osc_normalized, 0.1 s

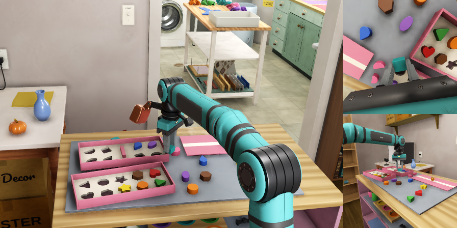R 732 260 92, 0 0 -100, -84 55 -1, 31. Base. Camera -559 338 852, 90 -5 -44, -4 -100 4

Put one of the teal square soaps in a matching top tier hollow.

[0.043, 0.120, -0.011, -0.003, 0.002, -0.094, 0.58, 0.000, 0.000, 0.000]
